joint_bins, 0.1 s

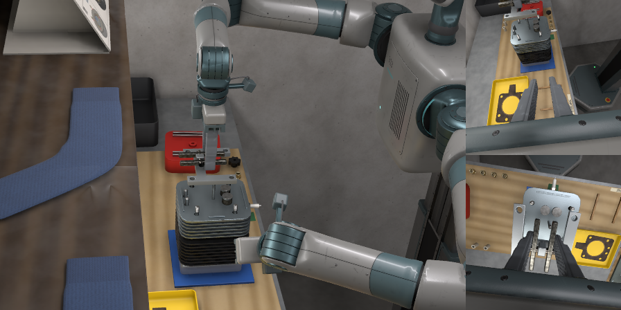R joints 93 19 -88 103 -87 93 -95, 556 -16 318, 0 -1 -100, 1 100 -1, 42. L joints 80 78 -83 109 -52 67 -68, 502 324 326, 0 -71 -71, -100 0 0, 24. Torso joints 886. Base. Camera 796 1455 1394, -16 -80 -58, -99 15 6

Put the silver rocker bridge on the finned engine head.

124 128 126 128 124 125 129 63 128 128 128 128 128 128 128 48 128 128 128 128
